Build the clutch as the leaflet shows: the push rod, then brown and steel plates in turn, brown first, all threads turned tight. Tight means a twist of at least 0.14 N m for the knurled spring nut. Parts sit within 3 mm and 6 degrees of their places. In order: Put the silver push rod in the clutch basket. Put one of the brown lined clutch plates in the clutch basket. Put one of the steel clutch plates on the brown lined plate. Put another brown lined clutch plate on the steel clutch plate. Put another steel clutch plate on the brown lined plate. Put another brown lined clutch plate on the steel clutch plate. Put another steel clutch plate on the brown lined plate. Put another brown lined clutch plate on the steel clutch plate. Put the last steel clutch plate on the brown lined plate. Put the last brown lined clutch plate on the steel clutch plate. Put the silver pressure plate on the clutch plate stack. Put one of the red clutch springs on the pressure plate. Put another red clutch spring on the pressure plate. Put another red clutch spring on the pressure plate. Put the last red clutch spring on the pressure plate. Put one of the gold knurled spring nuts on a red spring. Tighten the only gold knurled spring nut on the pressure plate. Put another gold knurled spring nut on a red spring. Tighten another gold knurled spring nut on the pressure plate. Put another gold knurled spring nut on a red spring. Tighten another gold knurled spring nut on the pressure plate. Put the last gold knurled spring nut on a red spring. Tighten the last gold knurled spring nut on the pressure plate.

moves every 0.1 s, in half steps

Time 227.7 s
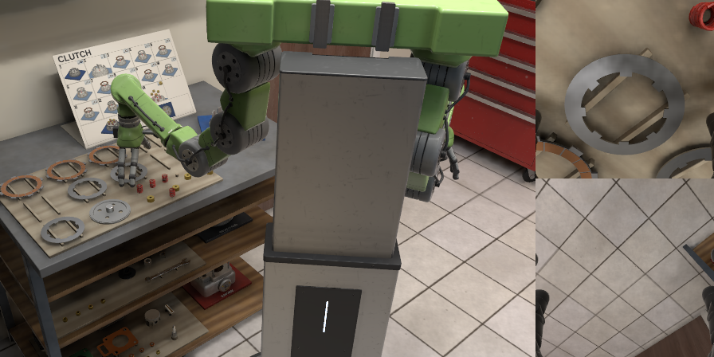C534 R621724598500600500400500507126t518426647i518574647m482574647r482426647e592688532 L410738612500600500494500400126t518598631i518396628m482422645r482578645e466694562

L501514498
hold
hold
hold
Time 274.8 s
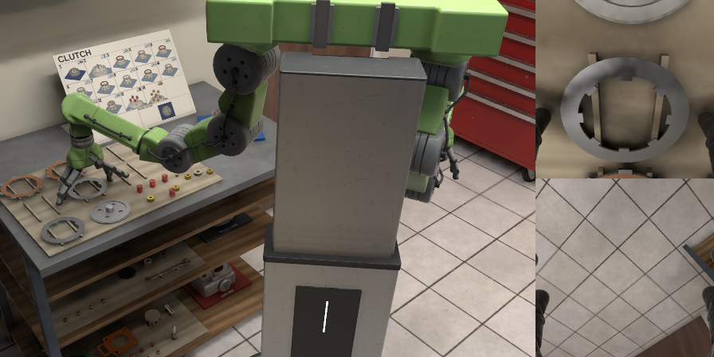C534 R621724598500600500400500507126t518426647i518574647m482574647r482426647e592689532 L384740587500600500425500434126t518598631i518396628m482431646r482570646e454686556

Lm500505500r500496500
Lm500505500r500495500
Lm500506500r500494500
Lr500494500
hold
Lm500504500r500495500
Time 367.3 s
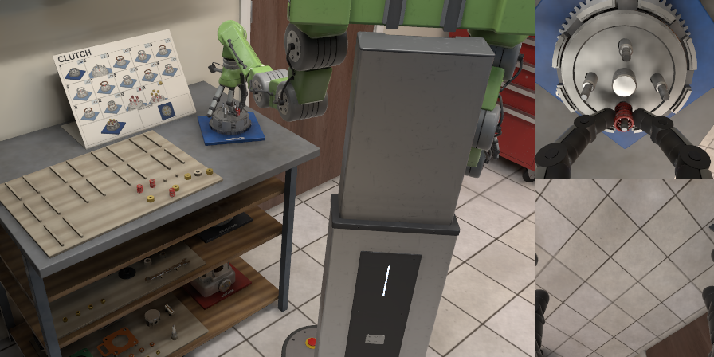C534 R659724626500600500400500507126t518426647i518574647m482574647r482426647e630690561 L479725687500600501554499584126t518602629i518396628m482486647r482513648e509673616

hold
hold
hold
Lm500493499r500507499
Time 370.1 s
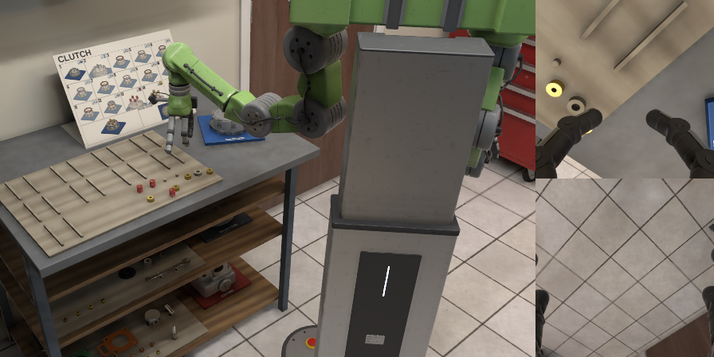C534 R659724626500600500400500507126t518426647i518574647m482574647r482426647e630690561 L444722632500600501508499600126t518602630i518396628m482474646r482526647e504678587

L440516402498472499500
L440514402497472500500
L441512405499474502500
L444512407499476502500
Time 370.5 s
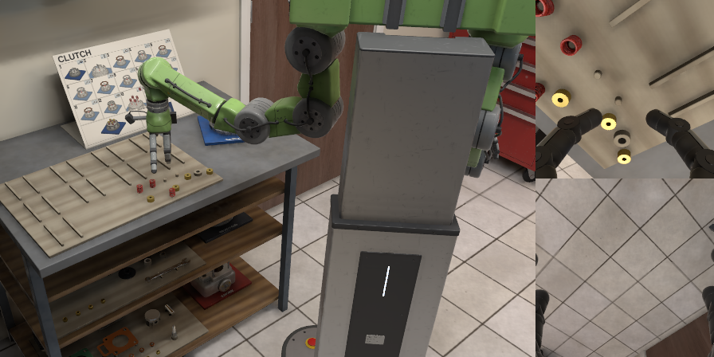C534 R659724626500600500400500507126t518426647i518574647m482574647r482426647e630690561 L429726610500600501485499599126t518602630i518396628m482474646r482526647e499680581

L452510420499486502500
L459510433
L471506452
L480504466
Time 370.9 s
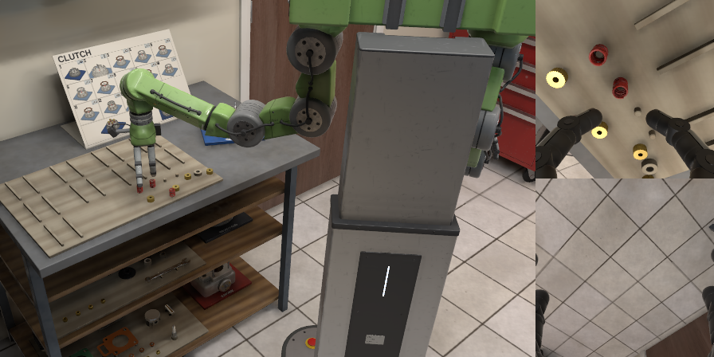C534 R659724626500600500400500507126t518426647i518574647m482574647r482426647e630690561 L421728597500600500481500598126t518602630i518396628m482474646r482526647e495679577

L490500483
L498498493
hold
hold
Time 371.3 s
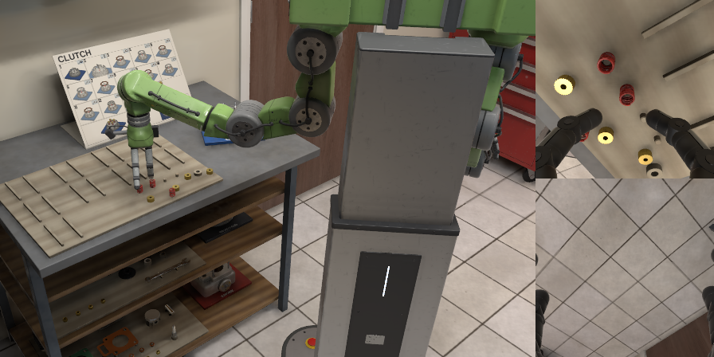C534 R659724626500600500400500507126t518426647i518574647m482574647r482426647e630690561 L420728596500600500481500598126t518602630i518396628m482474646r482526647e494679577

hold
hold
L503498500
hold
L503498500
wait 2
L502512501
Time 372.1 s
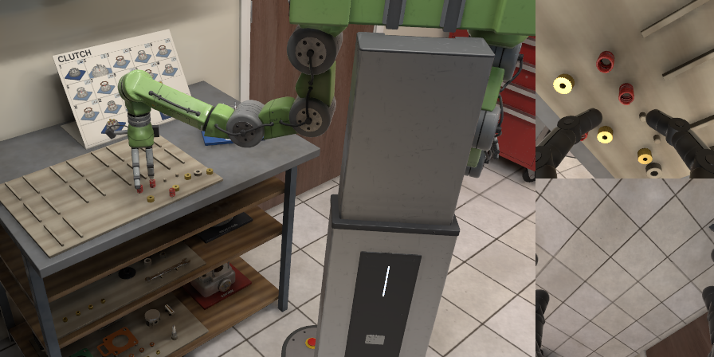C534 R659724626500600500400500507126t518426647i518574647m482574647r482426647e630690561 L421728596500600500481500598126t518602630i518396628m482474646r482526647e494679577

L502526504
L502532504
L502530501
L501526498
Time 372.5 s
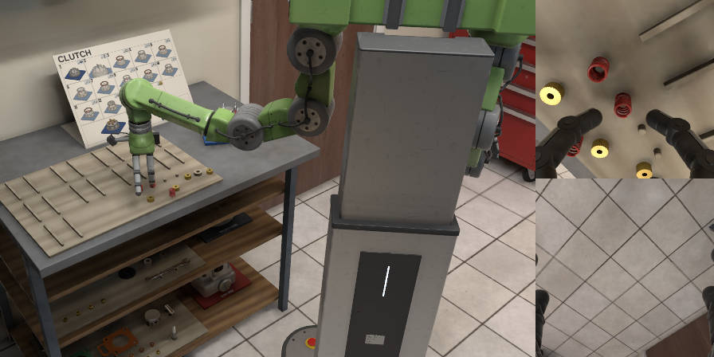C534 R659724626500600500400500507126t518426647i518574647m482574647r482426647e630690561 L421735597500600500481500598126t518602630i518396628m482474646r482526647e494682577

L502522497
L502518497
L501514498
hold
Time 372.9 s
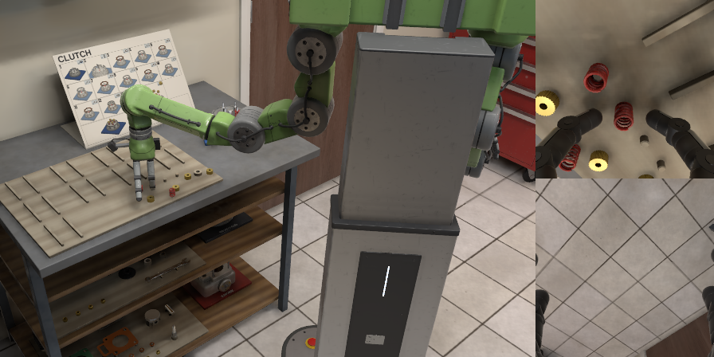C534 R659724626500600500400500507126t518426647i518574647m482574647r482426647e630690561 L421738597500600500481500598126t518602630i518396628m482474646r482526647e495684577

hold
L501498498
hold
Lm500508500r500492500
Lm500506502r500493501
Lm500506502r500493501
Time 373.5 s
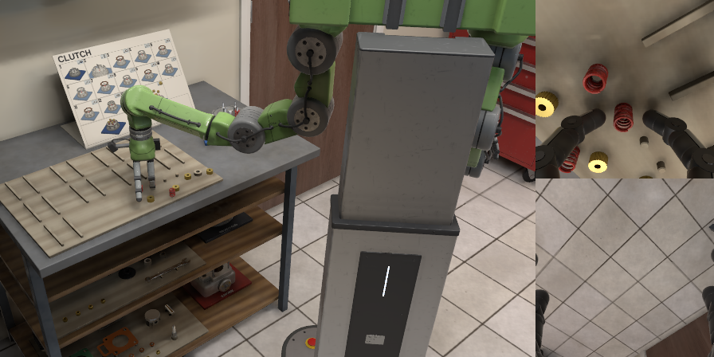C534 R659724626500600500400500507126t518426647i518574647m482574647r482426647e630690561 L421739597500600500481500598126t518602630i518396628m482478647r482522647e495684577

Lm500508500r500492500
Lm500510499r500491499
hold
hold
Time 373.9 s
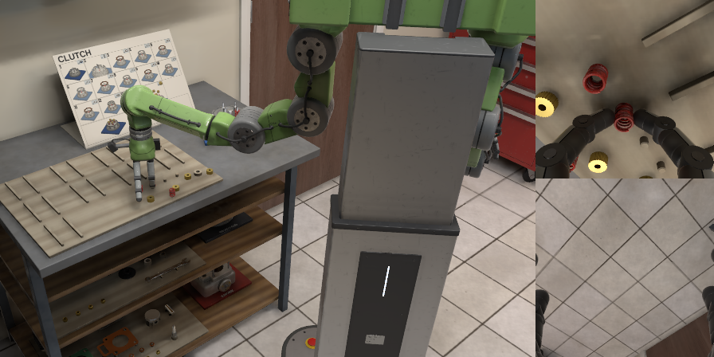C534 R659724626500600500400500507126t518426647i518574647m482574647r482426647e630690561 L421739597500600500481500598126t518602630i518396628m482485648r482515647e495684577

Lm500507498r500493499
Lt500501499m500510496r500491497
Lm500512495r500488496
Lm500513495r500487495
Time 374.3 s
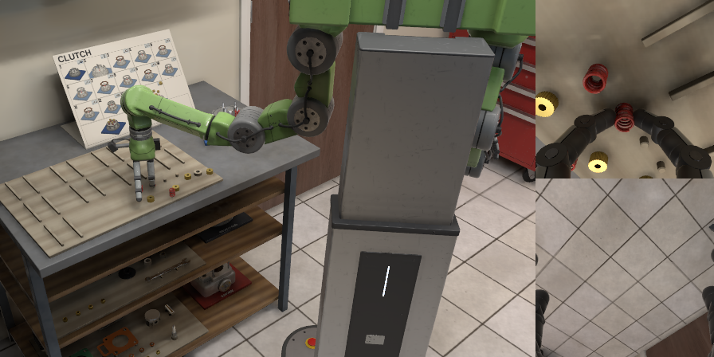C534 R659724626500600500400500507126t518426647i518574647m482574647r482426647e630690561 L421739597500600500481500598126t518602629i518396628m482486647r482514648e495684577

Lm500513495
hold
L501496498
L501482498
L503466500
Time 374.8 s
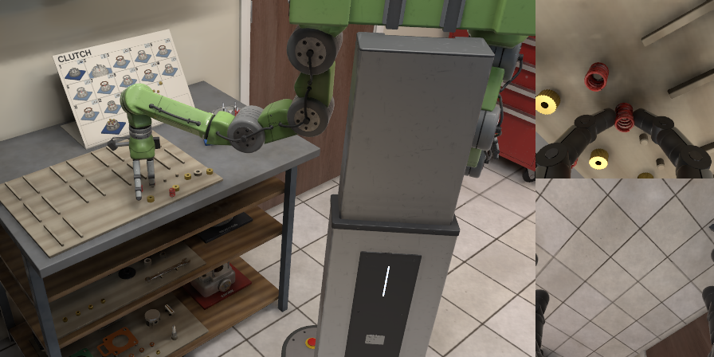C534 R659724626500600500400500507126t518426647i518574647m482574647r482426647e630690561 L421736597500600500481500598126t518602629i518396628m482486647r482514648e495683577

L505458506
L511462515
L523470539500504500500
L535478565501508498500
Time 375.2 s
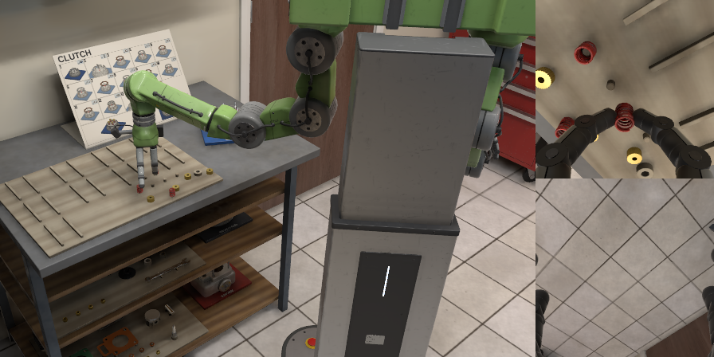C534 R659724626500600500400500507126t518426647i518574647m482574647r482426647e630690561 L424730603499600500483500599126t518602629i518396628m482487647r482514648e496681578

L542482585501514498500
L547482596500520500500
L547478599500522500500
L548476597501524498500
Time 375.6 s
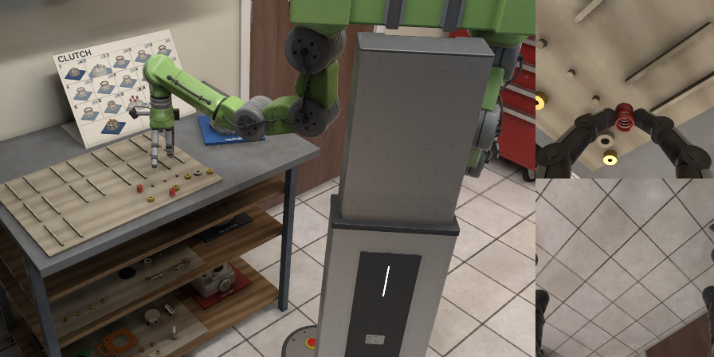C534 R659724626500600500400500507126t518426647i518574647m482574647r482426647e630690561 L433726622500600500497500600126t518602629i518396628m482487647r482514648e499680584

L547476596501524498500
L547478596501524498500
L547476596502522501500
L547476596502524501500
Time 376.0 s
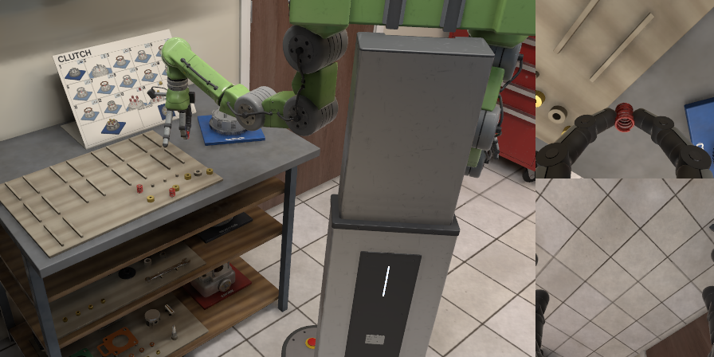C534 R659724626500600500400500507126t518426647i518574647m482574647r482426647e630690561 L442721642499600499513501599126t518602629i518396628m482487647r482514648e500677593

L547476596503524500500
L547476596501524498500
L547478596501522498500
L547478596503522500500
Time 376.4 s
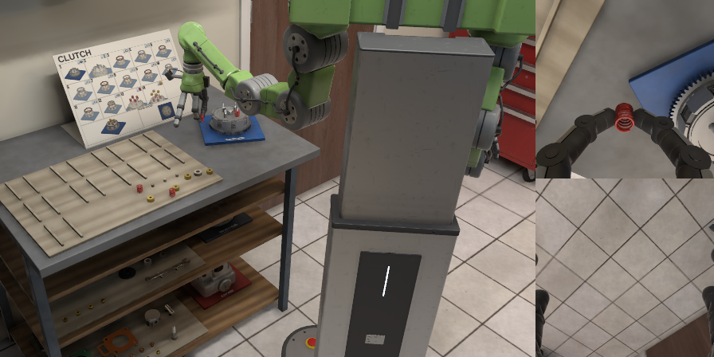C534 R659724626500600500400500507126t518426647i518574647m482574647r482426647e630690561 L451718660500600499528501596126t518602629i518396628m482487647r482514648e500672604

L547480596503522500500
L547482596502524501500
L545486592502522501500
L542488588503522500500
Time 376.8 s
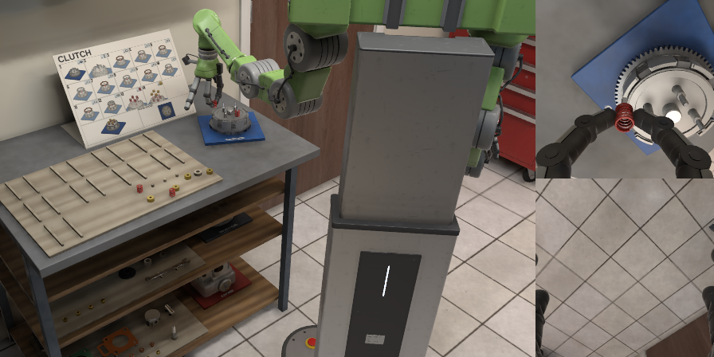C534 R659724626500600500400500507126t518426647i518574647m482574647r482426647e630690561 L461714682500600499545501589126t518602629i518396628m482487647r482514648e500666616

L537490574503518500500
L531494560503514500500
L520502537502508501500
L510508520502504501500
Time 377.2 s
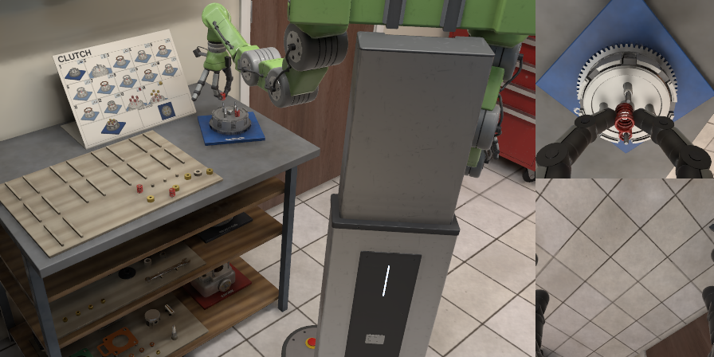C534 R659724626500600500400500507126t518426647i518574647m482574647r482426647e630690561 L467714694500600499553501585126t518602629i518396628m482487647r482514648e501661625

L505508506
hold
L500500497503500500500
hold
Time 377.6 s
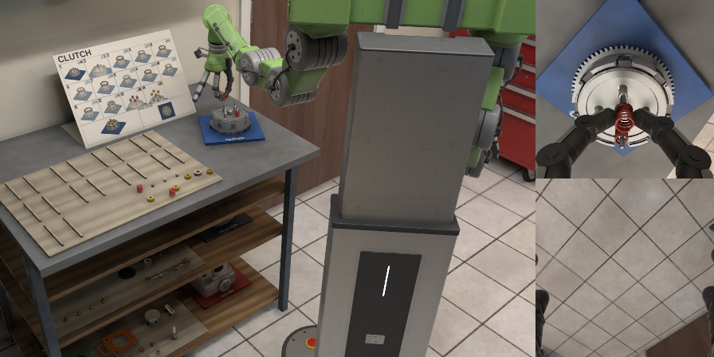C534 R659724626500600500400500507126t518426647i518574647m482574647r482426647e630690561 L467715695500600500553500585126t518602629i518396628m482487647r482514648e501662626

hold
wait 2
L501496496
hold
hold
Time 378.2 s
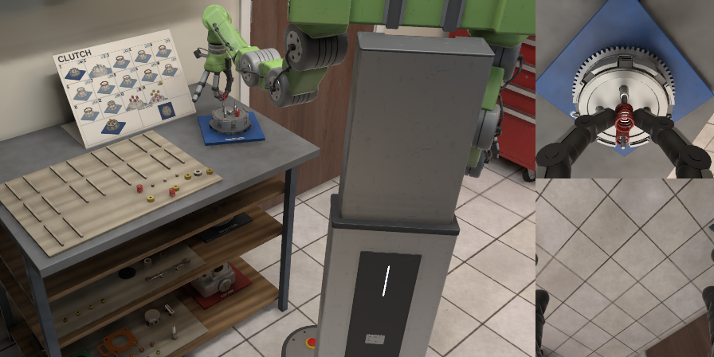C534 R659724626500600500400500507126t518426647i518574647m482574647r482426647e630690561 L467715694500600500553500585126t518602629i518396628m482487647r482514648e501662626

hold
L502508497
L502520497
L502526497
L504524498
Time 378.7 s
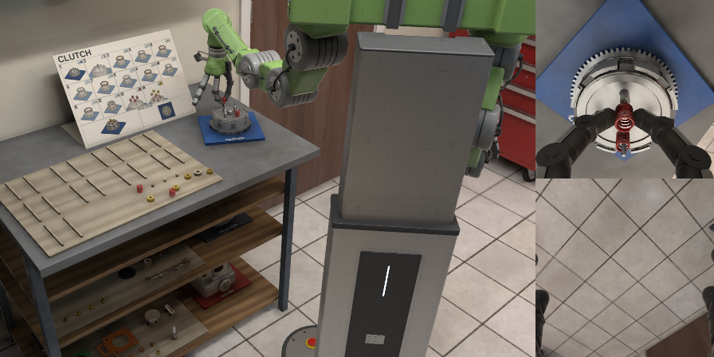C534 R659724626500600500400500507126t518426647i518574647m482574647r482426647e630690561 L467719694500600500553500585126t518602629i518396628m482487647r482514648e501664625

L501524498
L502524497
L501520498
L502516497
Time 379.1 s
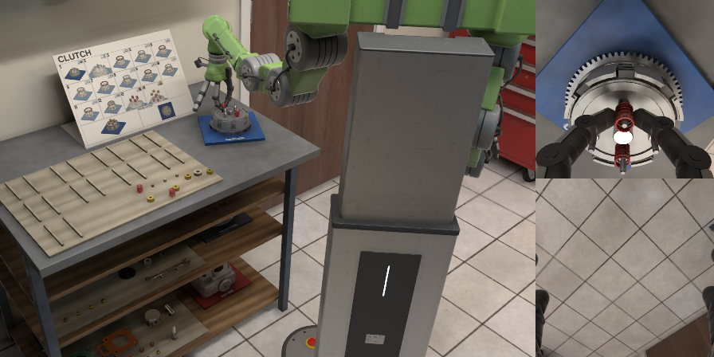C534 R659724626500600500400500507126t518426647i518574647m482574647r482426647e630690561 L467723694500600500553500585126t518602629i518396628m482487647r482514648e502666625

L501508498
hold
hold
hold
Lm500493499r500507499
